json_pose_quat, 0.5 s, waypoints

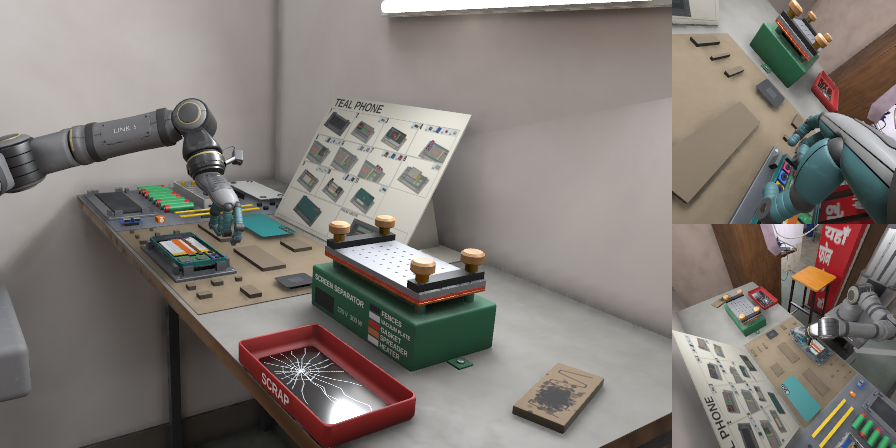R 493 -18 43, 0 0 -100, 0 -100 0, 33, tips 13 8 91, 13 71 92, 6 36 63. Base. Camera 98 -946 353, 53 80 -26, 84 -54 4
{"arm": {"position": [0.493, -0.018, 0.043], "rotation": [0.001, -1.000, 0.002, 0.002], "gripper": 0.033, "thumb": [0.013, 0.008, 0.091], "index": [0.013, 0.071, 0.092], "middle": [0.006, 0.036, 0.063]}, "base": [0.000, 0.000, 0.000]}

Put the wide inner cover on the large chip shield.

{"arm": {"position": [0.546, -0.136, 0.036], "rotation": [0.004, -1.000, 0.007, 0.000], "thumb": [0.013, 0.007, 0.091], "index": [0.013, 0.070, 0.092]}}
